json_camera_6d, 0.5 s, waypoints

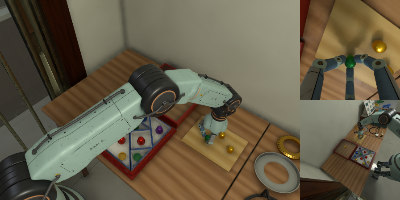R 245 156 1028, -8 65 76, 77 52 -37, 21, tips 0 -18 147, 16 9 147, -17 9 147. Base. Camera 920, -1 -66 -75
{"arm": {"position": [0.245, 0.156, 1.028], "rotation": [0.634, -0.555, 0.539, 0.769, 0.521, -0.369], "gripper": 0.021, "thumb": [0.000, -0.018, 0.147], "index": [0.016, 0.009, 0.147], "middle": [-0.017, 0.009, 0.147]}, "base": [0.000, 0.000, 0.000]}

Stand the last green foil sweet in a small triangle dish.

{"arm": {"position": [0.143, 0.153, 0.984], "rotation": [0.634, -0.554, 0.539, 0.769, 0.521, -0.369], "gripper": 0.006, "thumb": [0.000, -0.014, 0.145], "index": [0.010, 0.005, 0.144], "middle": [-0.012, 0.007, 0.144]}, "base": [0.000, 0.000, 0.000]}
